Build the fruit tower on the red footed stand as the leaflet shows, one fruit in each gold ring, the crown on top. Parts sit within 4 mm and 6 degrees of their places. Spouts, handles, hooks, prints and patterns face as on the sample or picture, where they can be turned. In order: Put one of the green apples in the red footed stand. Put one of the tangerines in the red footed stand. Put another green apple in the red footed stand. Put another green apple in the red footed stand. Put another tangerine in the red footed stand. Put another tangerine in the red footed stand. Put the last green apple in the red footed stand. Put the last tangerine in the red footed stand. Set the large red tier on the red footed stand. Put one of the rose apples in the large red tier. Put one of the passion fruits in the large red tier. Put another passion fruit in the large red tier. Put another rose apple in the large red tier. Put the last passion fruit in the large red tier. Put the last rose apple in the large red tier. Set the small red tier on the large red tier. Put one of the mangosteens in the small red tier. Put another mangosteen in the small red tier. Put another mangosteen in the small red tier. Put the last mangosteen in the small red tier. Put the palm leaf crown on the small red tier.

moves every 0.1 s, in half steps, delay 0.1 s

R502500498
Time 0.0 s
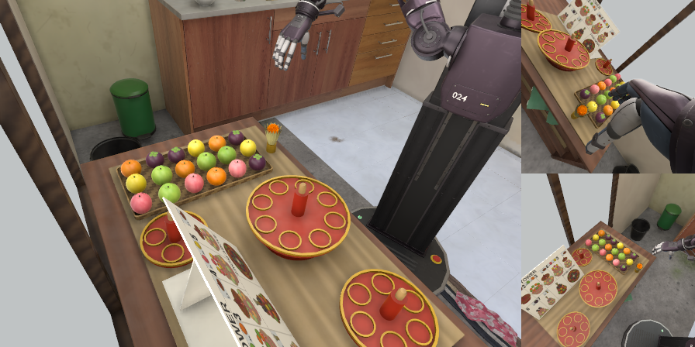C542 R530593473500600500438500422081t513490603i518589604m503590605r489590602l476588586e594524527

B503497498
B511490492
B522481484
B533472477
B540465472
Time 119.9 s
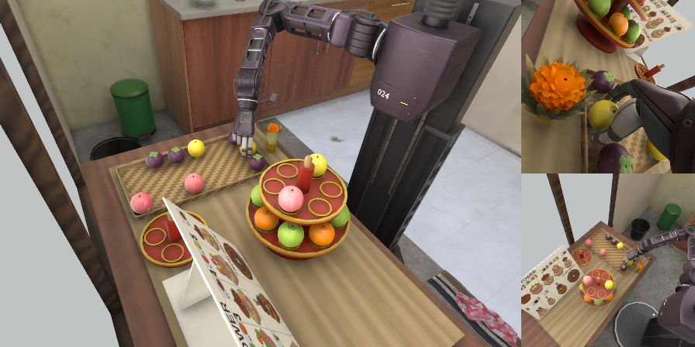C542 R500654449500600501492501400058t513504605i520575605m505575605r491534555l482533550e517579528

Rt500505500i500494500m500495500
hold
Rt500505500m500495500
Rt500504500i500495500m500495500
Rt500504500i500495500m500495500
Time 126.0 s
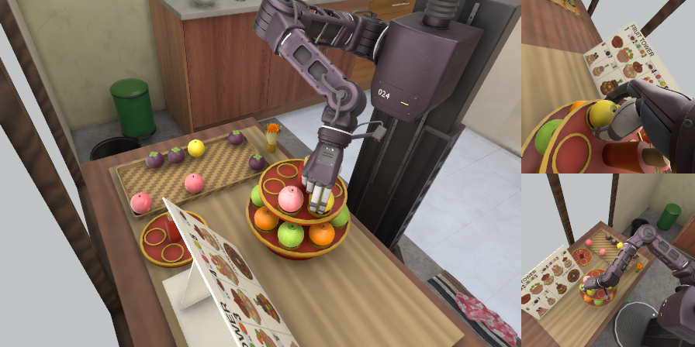C542 R539619363500600501459501409044t512509605i520566606m505567605r492535549l482535544e513557441

Rt500493500i500509500m500509500r500500502l500500501
Rm500507500r500499504l500498502
Rt500497500i500505500l500498505
Rm500501500r500500503
R502486500r500500503
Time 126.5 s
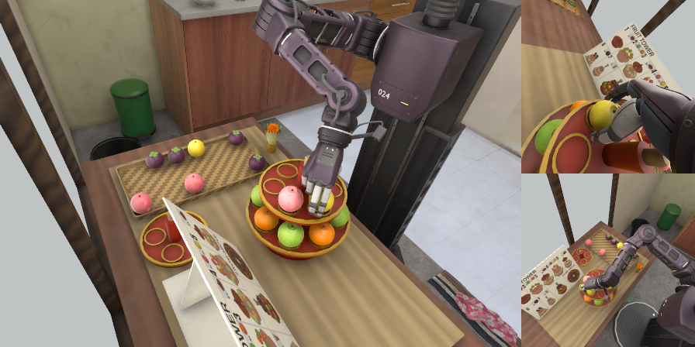C542 R539619363500600501459501409059t512503605i520575606m505575605r492534552l482533547e513557441

R502460500r500500502
R496430499500502500500r500500502l500500502
R483408498498506500500r500500501e508448519
R458410497496512501500
R428426498494518499500
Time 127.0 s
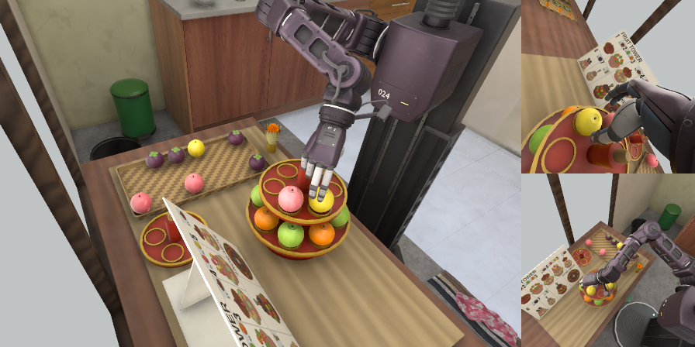C542 R535603363500600500455500410059t512503605i520575606m505575605r492534555l482533550e514548444

R404454501494520499500
R390476504493522497500
R385494508494526499500
R386506513492528500500e480518531
R389518519490528500500e481520527
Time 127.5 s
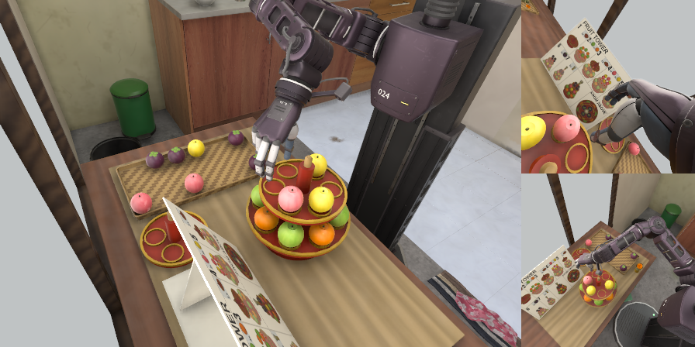C542 R511597364501600495440496420059t512503605i520575606m505575605r492534555l482533550e511549451

R392526522490530500500
R393532526490530502500
R397538527490532502500
R402544530490532502500
R403548532490532502500e487532517
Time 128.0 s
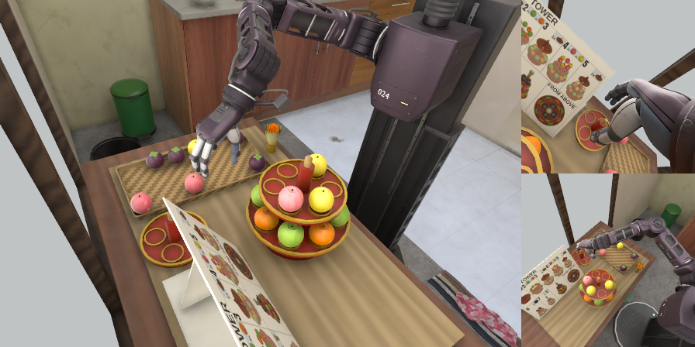C542 R484604370499599486422490438059t512503605i520575606m505575605r492534555l482533550e506556458

R406550536491530504500
R408554537491530504500
R413558540491528504500
R415560542491528504500
R418564543493526506500
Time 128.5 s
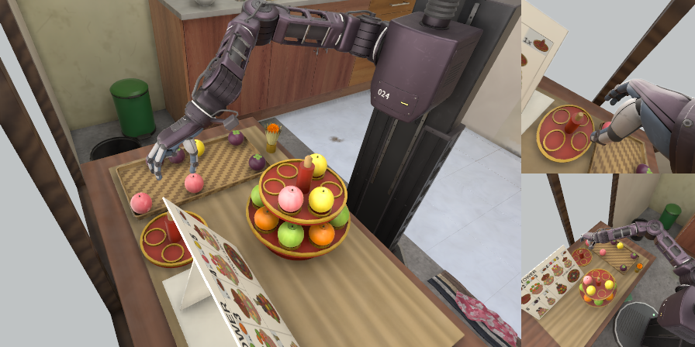C542 R460618379492598480409485460059t512503605i520575606m505575605r492534555l482533550e503565461

R422566544493524506500e497544503
R424570546495520505500e498544498
R430572545495518503500e500550492
R442572536497516503500e505554485
R461564519497510503500e507550478
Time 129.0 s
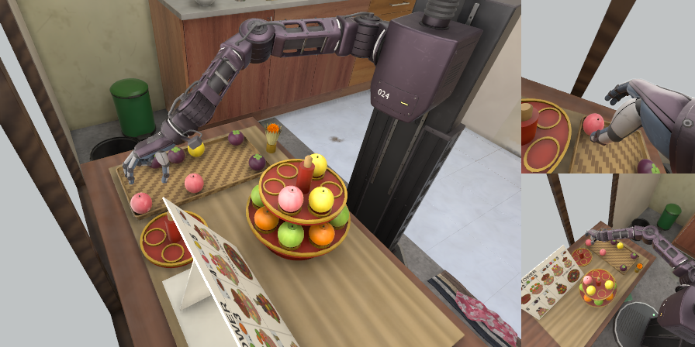C542 R441635390486596477404481479059t512503605i520575606m505575605r492534555l482533550e502577462

R481546506e508534480
R494522501
hold
hold
hold
hold
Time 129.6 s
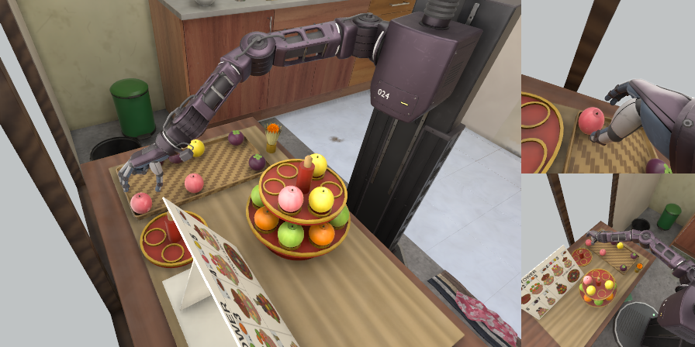C542 R436643391484596476404479482059t512503605i520575606m505575605r492534555l482533550e504584458

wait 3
R498520492
R495542487
R495556485
R493550487
R496530493
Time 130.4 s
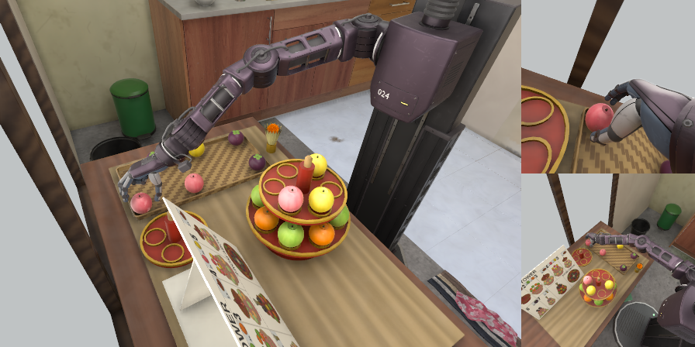C542 R435651389484596476404480482059t512503605i520575606m505575605r492534555l482533550e506590453

hold
R502500500
hold
hold
hold
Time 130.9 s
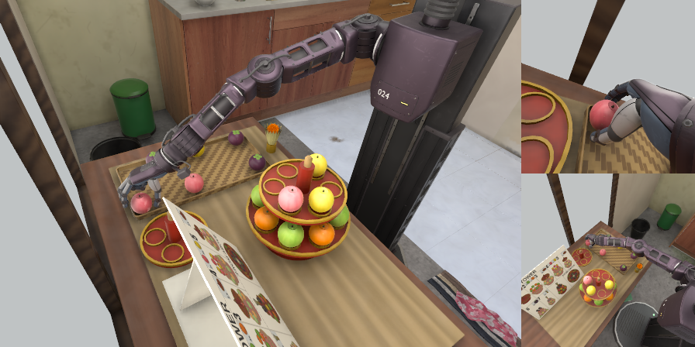C542 R434654388484596476404479482059t512503605i520575606m505575605r492534555l482533550e509594448

Rt500505500i500497500m500495500
hold
Rm500495500
Rt500504500i500497500m500495500
Rt500504500i500497500m500495500
Rt500504500m500495500
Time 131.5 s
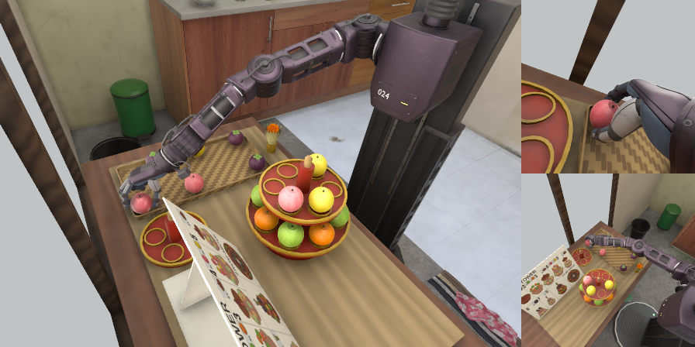C542 R434654388484596476404479482049t512509605i520572606m505568605r492534555l482533550e509594448

Rt500499500i500497500m500500499
Ri500496500
Rm500501500
Ri500495500
Ri500494500
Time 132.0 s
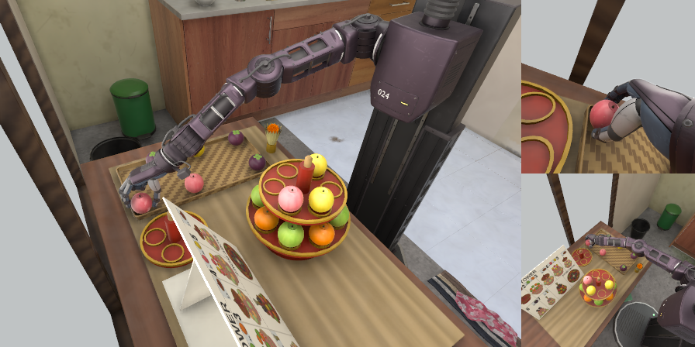C542 R434654388484596476404479482047t512508605i520567606m505568605r492534555l482533550e509594448

Ri500499500
Rt500506499i500499499m500497499l501500499
Rt501510499i500498499m500496499r500500497l501500498
hold
Rt501508500i499494500m500496500l501500498
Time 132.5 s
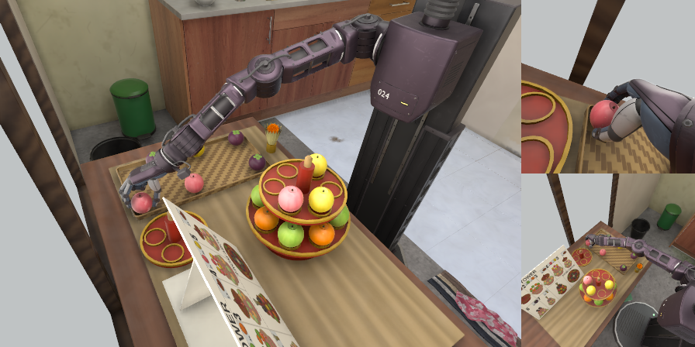C542 R434654388484596476404479482045t512509604i520566605m505567605r492534555l482533550e509594448

R504482501r500500498l500500498
R504458499r500500498l500500498
R513430501500498500500m500496499r500500498l500500498
R531414501500492500500e468424558
R556412504500486500500t500509499m500497499r500501498l500501498e467424573
